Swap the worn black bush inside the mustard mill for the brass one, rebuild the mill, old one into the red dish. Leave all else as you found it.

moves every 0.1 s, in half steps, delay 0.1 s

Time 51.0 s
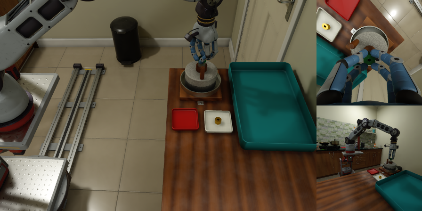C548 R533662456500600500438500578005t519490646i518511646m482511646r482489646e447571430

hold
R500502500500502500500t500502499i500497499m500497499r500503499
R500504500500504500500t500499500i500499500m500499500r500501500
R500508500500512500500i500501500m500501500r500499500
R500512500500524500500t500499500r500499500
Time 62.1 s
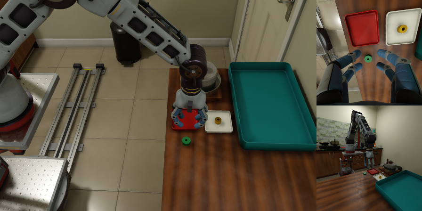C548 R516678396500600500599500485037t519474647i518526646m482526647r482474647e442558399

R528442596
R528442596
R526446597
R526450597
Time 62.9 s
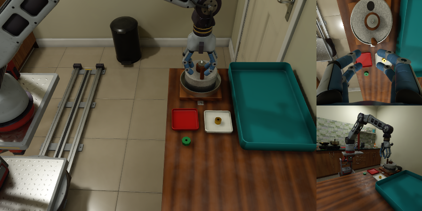C548 R528657437500600500599500485037t519474647i518527646m482526647r482474647e442560420

R522510580
R517512562
R510510537
R504506516
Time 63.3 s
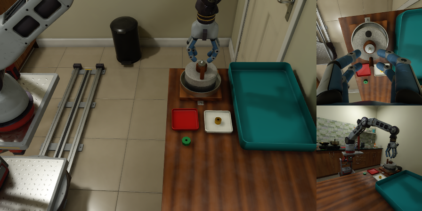C548 R532658454500600500599500485037t519474647i518527646m482526647r482474647e446568429

hold
hold
hold
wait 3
R500514500t500496500i500503500m500504500r500496500
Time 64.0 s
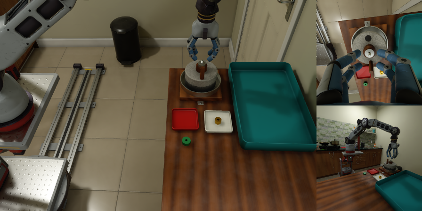C548 R533659456500600500599500485037t519474647i518527646m482526647r482474647e446570430

R500528500t500495500i500504500m500505500r500495500
R500538500i500504500
R500536500
R501536502
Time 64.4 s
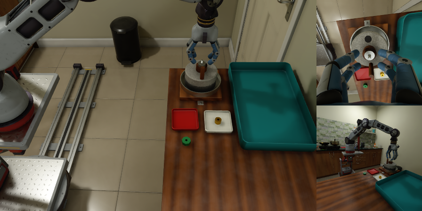C548 R533664456500600500599500485044t519469647i518530646m482530647r482470647e447571430

R501536502
R500534500
R500528500
R500516500
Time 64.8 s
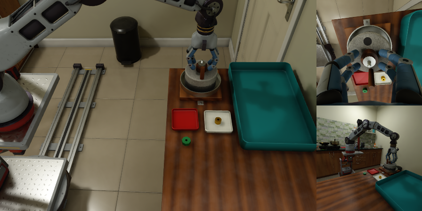C548 R533671456500600500599500485046t519469647i518531646m482531647r482469647e449575431

hold
hold
R500500500
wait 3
Rt500504500i500497500m500496500r500504500
Rt500507500i500493500m500493500r500507500
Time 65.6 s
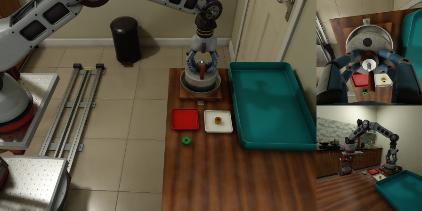C548 R533673456500600500599500485046t519469647i518531646m482531647r482469647e450575431

Rt500510500i500490500m500490500r500510500
Rt500505500i500496500m500496500r500504500
Rt500511496i500485495m500484495r500516495
Rt500524489i500466484m500465483r500534483
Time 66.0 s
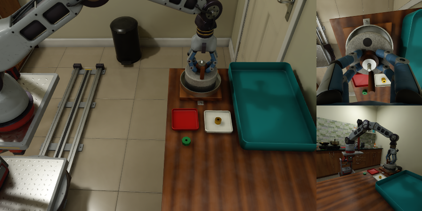C548 R533673456500600500599500485029t519478647i518523646m482523647r482477647e450575431

Rt500536480i500452469m500451468r500548468
Rt499535479i500452467m500450465r500549465
R500492500
R498478501t498531482i500455469m500453468r500547468
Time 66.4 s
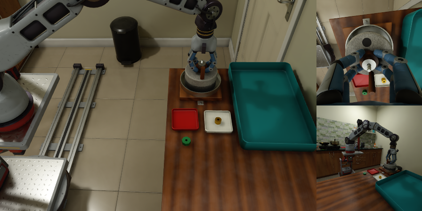C548 R533674456500600500599500485018t520484644i518518645m482519645r482481645e450576431

R500456500t498529483i500456470m500454469r500546469
R501432502i500456470r500545470
R500422500t497528484i500457472m500455470r500544471
R500414500t497527485i500458473m500456471r500544472
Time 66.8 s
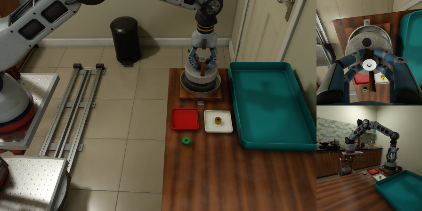C548 R533667456500600500599500485017t521484644i518518645m482519645r482481645e448573430

R500416500m500456472r500543473
R501420502m501457472
R499434487
R499444464t498526486i501459474
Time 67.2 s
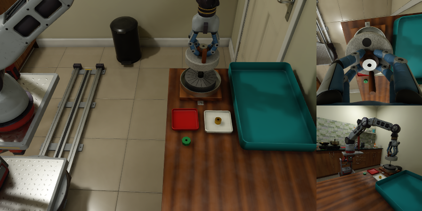C548 R533652457500600500599500485018t520484644i518518645m482519645r482481645e445567429

R500462434
R499482408
R498498394t497526486i501459474m501457473r501542474
R498506392
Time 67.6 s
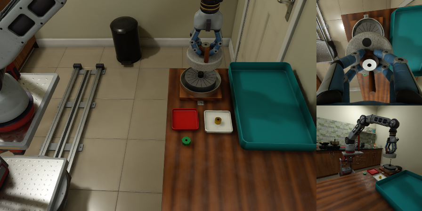C548 R533645444500600500599500485018t520484644i518518645m482519645r482481645e443562423

R498512394
R496518394
R497524396i501459474m501458473r501542474
R498528398i501459474m501458473r501542474
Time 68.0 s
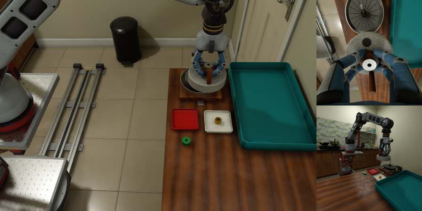C548 R532649421500600501599500485018t520484644i518518645m482519645r482481645e443559412

R499532400i501459474m501458473r501542474
R498534398i501459474m501458473r501542474
R499534400i501459474m501458473r501542474
R497534401i501459474m501458473r501542474
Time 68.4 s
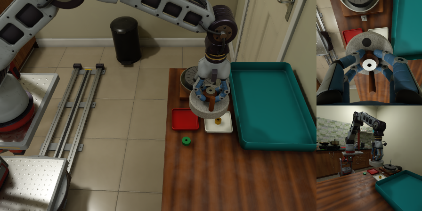C548 R532658399500600500599500485018t520484644i518518645m482519645r482481645e445561401

R497536401i502459474m502458473r502542474
R496534399i502459474m502458473r502542474
R498538405i502459474m502458473r502542474
R500542415i502459474m502458473r502542474
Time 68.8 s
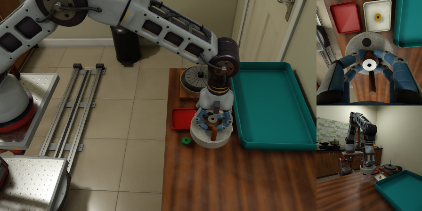C548 R532667377500600500599500485018t520484644i518518645m482519645r482481645e447566390

R499550434i502459474m502458473r502542474
R498556462i502459474m502458473r502542474
R499554485i502459474m502458473r502542474
R499546498t497525487i502459475m502458473r502542474
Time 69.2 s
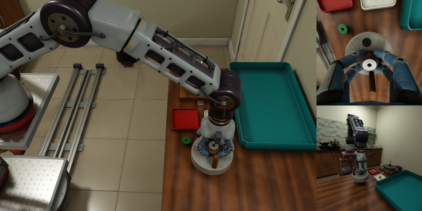C548 R532679363500600500599500485018t520484644i518518645m482519645r482481645e450573382

R500532500i502459475m502458473r502542474
R500522500i502459475m502458473r502542474
R498508501i502460475m502458473r502542474
R498498501i502460476m502458474r502541475
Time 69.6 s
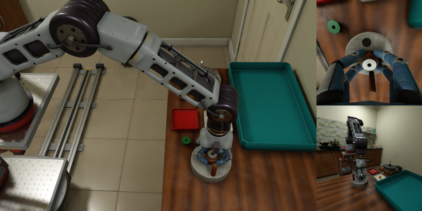C548 R532689363500600500599500485018t520484645i518518645m482519645r482481645e453578381

Ri502461476m502459474r502541475
Rt497525487i502461476m502459474r502541475
Ri502461476m502459474r502541475
Ri502461477m502459475r502541476
Ri503461477m502459475r503540476
Ri503461477m503459475r503540476
Rt497524488i503461477m503459475r503540476
Ri503461477m503459475r503540476
Ri503461477m503459475r503540476
R498504501t499513495i502478491m502477490r502522491
Rt500501500i500499500m500499500r500501500
Rt500499500i500501500m500501500r500499500
hold
Rt499499500
Ri500500499m500499500r500500499
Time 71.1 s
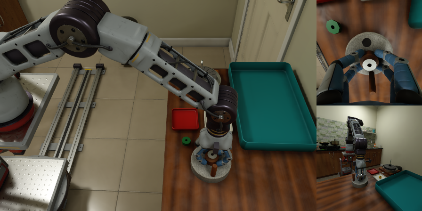C548 R532689363500600500599500485023t520481645i518521645m482522646r482478646e453578381

R500502500t499495500i500504500m500503500r500496500
Rt499490500i500509500m500508500r500491500
Rt499488500i500511501m500509500r500490501
Rt499492501i500507501m500509500r500494501
Rt500498501i500502501m500507501r500499501
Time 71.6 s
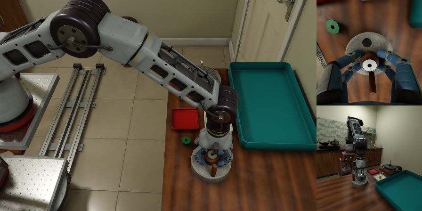C548 R532689363500600500599500485043t519470645i518529646m482529646r482470646e453579381

hold
Rm500500501
hold
R500488500m500498500
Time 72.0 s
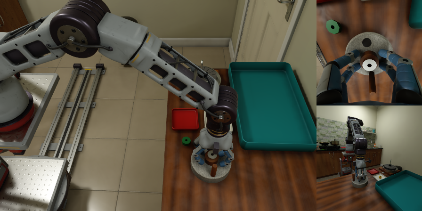C548 R532689363500600500599500485044t519470646i518530646m482533647r482470646e453579381

R500464500m500498500
R500440504499502498500m500498500
R499424513499504496500
R493430533499512492500
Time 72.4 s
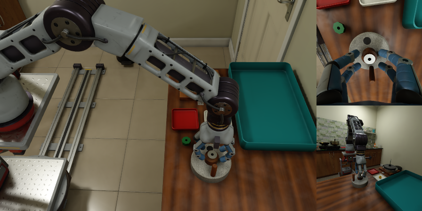C548 R532680363501600500599499484044t519470646i518530646m482531647r482470646e451575382

R489454556498520484500
R486476571499526479500
R486484580502528478500
R487488578504530477500
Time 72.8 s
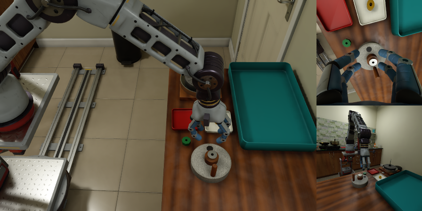C548 R530671376513599498594487469044t519470646i518530646m482530647r482470646e443561389

R485488578506530476500
R485490578509528478500
R485488578510526477500
R487490578512526476500
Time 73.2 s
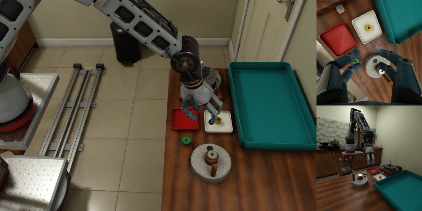C548 R527669392529596498582474449044t519470646i518530646m482530647r482470646e436551397

R487490578515524477500
R487490578517524478500
R486490576519524478500
R486490576522522479500
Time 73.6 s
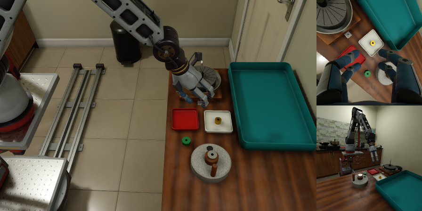C548 R524666409545589502566468432044t519470646i518530646m482530647r482470646e430545405

R486490576523520481500
R487490573523520481500
R488492571523518483500
R488492569526516484500
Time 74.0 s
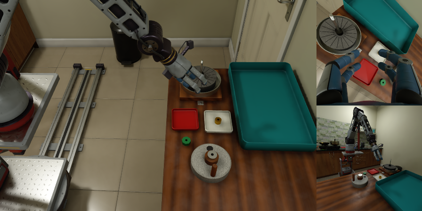C548 R522664425558581507550472418044t519470646i518530646m482530647r482470646e425542411

R488490571529514485500
R489492573529514485500
R494498575531514486500
R506504573529514487500
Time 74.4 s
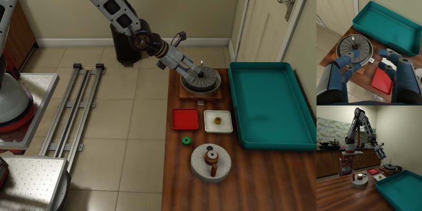C548 R520662440568571516537485408044t519470646i518530646m482530647r482470646e423541417

R522514564525510488500
R537522552519506493500
R548528537511504496500
R551530528506502498500
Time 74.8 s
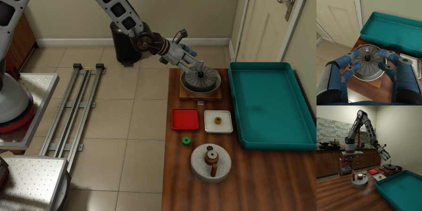C548 R526665453574564522530499405044t519470646i518530646m482530647r482470646e428546423

R546528519
R534520511
R517510504
hold
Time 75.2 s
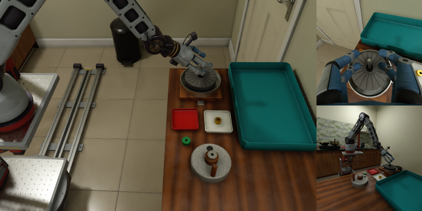C548 R534670457574563523530500404044t519470646i518530646m482530647r482470646e435554426

hold
R500500500
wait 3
R500512500t500502500i500498500m500497500r500502500
R500524500t500503499i500495499m500494499r500505499
R500532500t500516496i500476493m500476493r500524493
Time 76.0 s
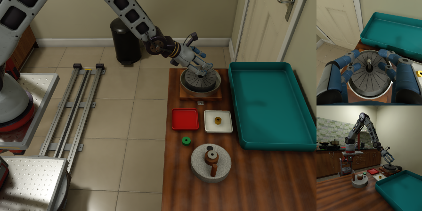C548 R534671457574563523530500405043t519470646i518530646m482530647r482471646e436555427

R500532500t500502500i500499500m500498500r500502500
R500530500t500508499i500490498m500489498r500511498
R500524500t500494502i500510503m500510503r500490503
R500514500r500493502
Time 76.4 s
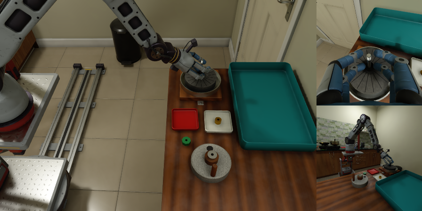C548 R534678457574563523530500405025t519478645i518519645m482519645r482481645e440559428

Ri500508502m500509502r500491502
Rm500505501r500496501
Rm500502500
hold
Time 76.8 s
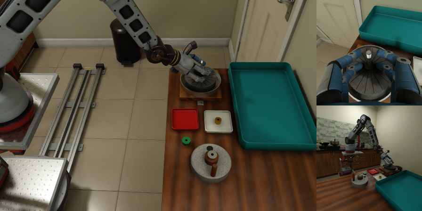C548 R534680457574563523530500405035t519475646i518526646m482526647r482474647e440560428

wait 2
Rt500503500i500497500m500497500r500504500
Rt500506500i500494500m500493500r500505500
Rt500506500i500490500m500490500r500505500
Ri500496500m500495500r500505500
Rt500504500i500495500m500495500r500505500
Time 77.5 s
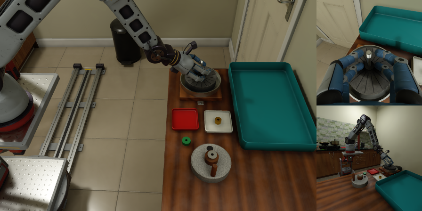C548 R534680457574563523530500405023t519480646i518519646m482519647r482479647e440560428

Rt499500500i500499500m500499500r500501500
Rt500509497i500486495m500485495r500514495
Rt500519492i500472486m500471486r500529486
Rt500526486i500463477m500461476r500538477
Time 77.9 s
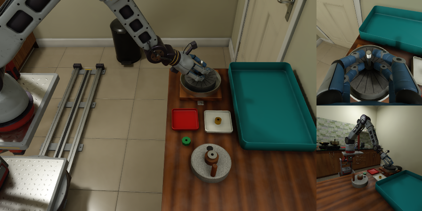C548 R534680457574563523530500405009t518486645i518511644m482516646r482482646e440560428

R500500500t500516491i500477486m500466480r500534481
R500492500t500491504i500514507m500501501r500501501
R500478500i500515507
R500460500t500491504r500501501
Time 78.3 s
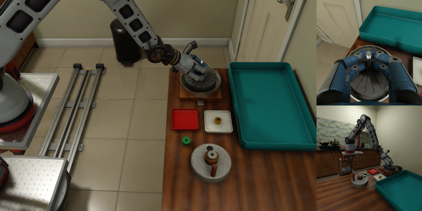C548 R534679457574563523530500405000t519489644i518505643m482517646r482483646e440560428

R501444502
R500434500m500498500r500503500
R500432500t500501500
R500432500t500501500m500497499
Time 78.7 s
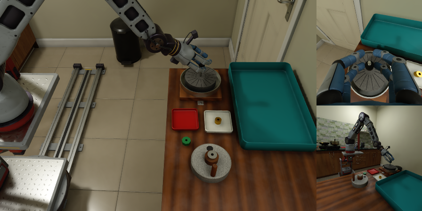C548 R534667457574563523530500405018t519483647i518517647m482518648r482482648e435553426

R500432500i500499500r500504499
R495440487500502500500m500496499
R486454463500506500500m500496499r500504498
R475474435500510500500
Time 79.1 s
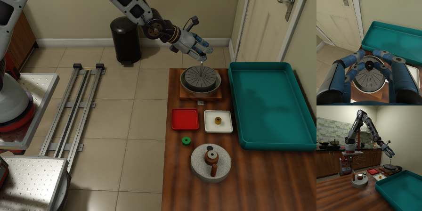C548 R534653455575563522529500404016t519484647i518516647m482518647r482482648e427545424

R467494412500512500500m500495498r500505498
R462516405500514500500
R462534405500514500500r500505498
R464552411500514500500m500495498
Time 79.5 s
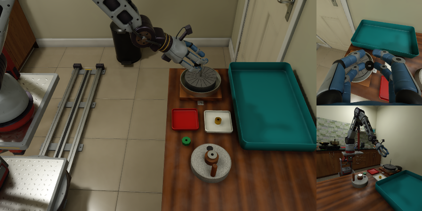C548 R526654436576563515520500402016t519484647i518516647m482518647r482483647e422540416

R466566417500514500500m500494498
R470576426500512500500
R473584433500512500500r500506498
R477586445500510500500m500493498
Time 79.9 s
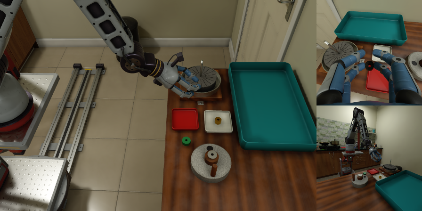C548 R520668419578562509511500401016t519484647i518516647m482517647r482483647e428544410

R482580458498508501500
R489568472498506501500
R495556487
R499538496m500493498r500507498
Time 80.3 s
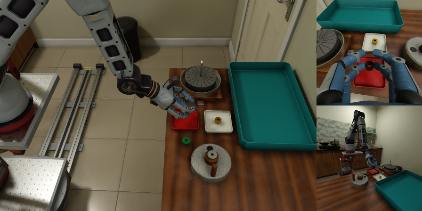C548 R516684411578563504505500400016t519484647i518516647m482517647r482483647e439554407

R500518500
Rm500492498
R498500501m500492497
Rr500508497
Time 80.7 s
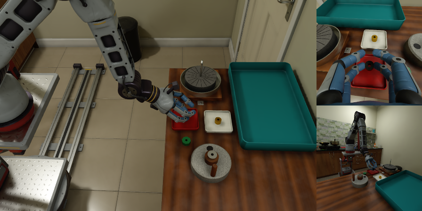C548 R516688411578563504505500400016t519484647i518516647m482517647r482483647e442558407

Rm500492497
hold
hold
R498514501r500509497
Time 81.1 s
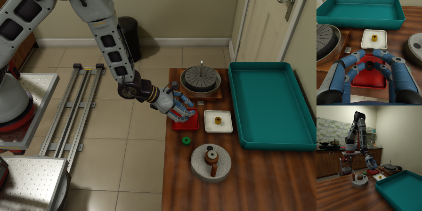C548 R516688411578563504505500400016t519484647i518516647m482517647r482483647e442558407

R497528499m500491497
R497530499
R498520501
R498512501
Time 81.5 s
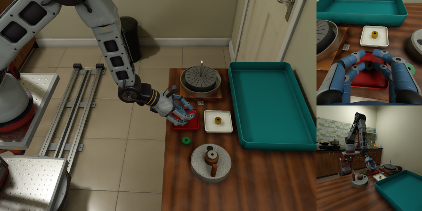C548 R516693411578563504505500400016t519484647i518516647m482517647r482483647e445561407

Rr500510497
R500500500
hold
Rt500498500i500502500m500493497r500508497
Rt500495500i500506500m500497498r500504498
Rt500492500i500509500m500501498r500499498
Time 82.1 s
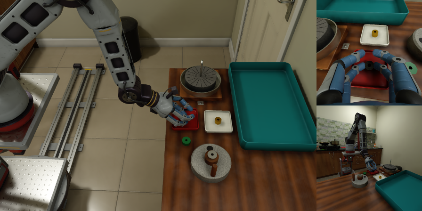C548 R516694411578563504505500400018t519483647i518517647m482517647r482483647e446563407

Rt500492500i500509500m500504498r500496498
Rm500505499r500495499
Ri500503500m500506500r500494500
R500496500m500505501r500494501
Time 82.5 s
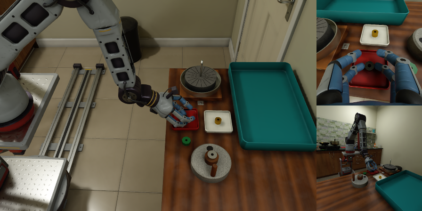C548 R516694411578563504505500400035t518474647i518526647m482521645r482479645e446563407

R500476500m500504502
R504456499r500497501
R525452497500502500500r500499501
R551462494
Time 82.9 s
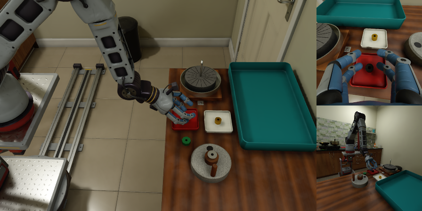C548 R517687410578563504505500400036t518474647i518526647m482526647r482474646e443559407

R576482491500502500500
R589500488
R593512486502502499500
R585510487501504497500
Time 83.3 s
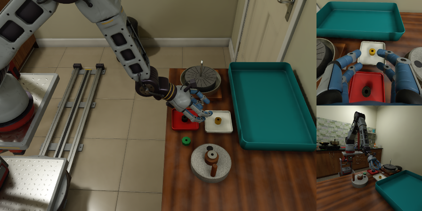C548 R533685408578563503504500400036t518474647i518526647m482526647r482474647e443559406

R567508492
R545504496
R523502498
R506502500
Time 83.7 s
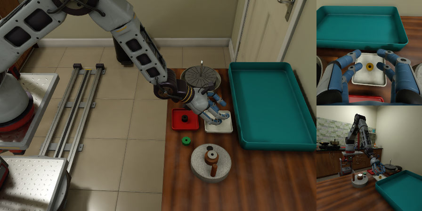C548 R546686407578562502502500400036t518474647i518526647m482526647r482474647e448566405

hold
R500500500
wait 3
R500516500
R500530500
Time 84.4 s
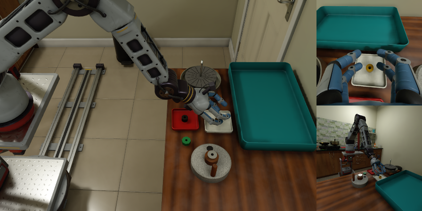C548 R546686407579562502502500400036t518474647i518526647m482526647r482474647e449567405

R500536500
R500530500
R500520500
hold
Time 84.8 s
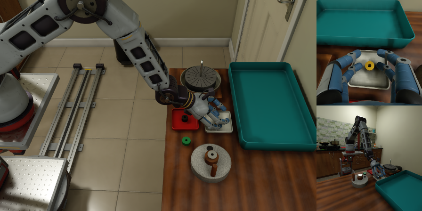C548 R546693407579562502502500400036t518474647i518526647m482526647r482474647e452572405

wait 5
Rt500504500i500496500m500496500r500503500
Rt500505500i500495500m500494500r500507500
Rt500505500i500495500r500505500
Rt500505500i500495500m500494500r500505500
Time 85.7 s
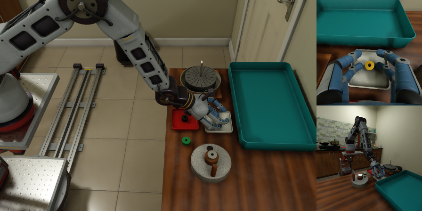C548 R546694407579562502502500400031t518477647i518524647m482523647r482476647e452572405

Rt500505500i500495500m500495500r500505500
Rt500501500i500499500m500498500r500501500
Rt500509497i500486495m500486495r500514495
Rt500518491i500474487m500472486r500527487
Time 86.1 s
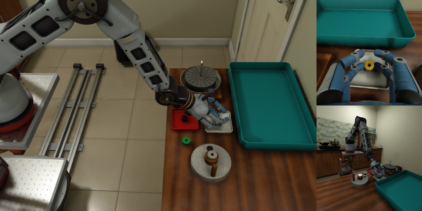C548 R546694407579562502502500400020t519482647i518519647m482519647r482481647e452572405

R500494500t500523488i500468482m500465480r500534481
R500482500t500513493i500481489m500470484r500530484
R501462502t500491505i500512507m500501502r500501501
R500440504t500490505i500514507
